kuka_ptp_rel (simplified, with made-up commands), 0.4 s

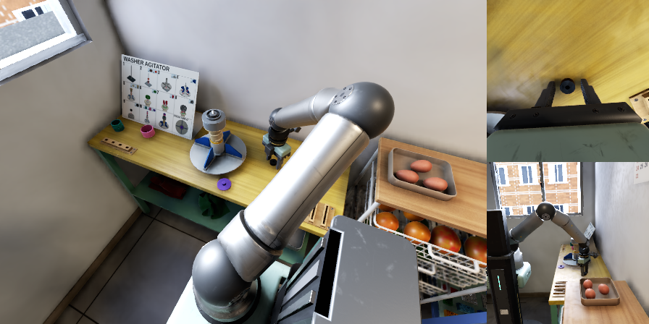R joints 121 51 47 108 -54 46 -104, 77 -494 15, 0 0 -100, -86 50 0, 50. Torso joints 426. Camera -37 80 712, 25 -58 -77, -92 -40 0

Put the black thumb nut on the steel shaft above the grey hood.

PTP_REL {A1 -0.02, A2 0.04, A3 -0.06, A4 -0.01, A5 -0.05, A6 -0.02, A7 0.01}
GRIP(21.4)
